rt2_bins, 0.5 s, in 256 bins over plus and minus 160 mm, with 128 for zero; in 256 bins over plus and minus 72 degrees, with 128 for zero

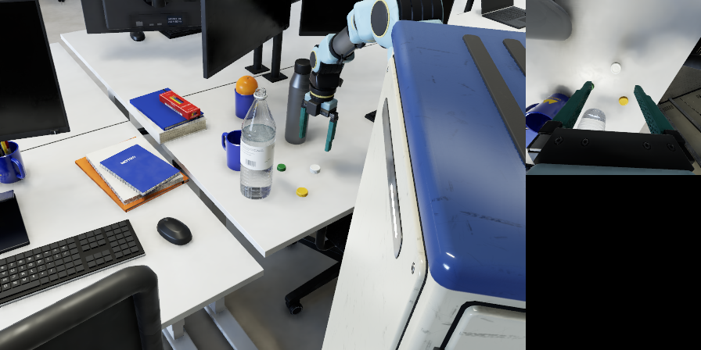R 423 -683 113, 1 0 -100, -84 55 0, 80. Camera 431 410 824, 10 -78 -62, -99 -16 5

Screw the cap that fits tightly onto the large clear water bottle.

0 121 123 84 128 128 128 0
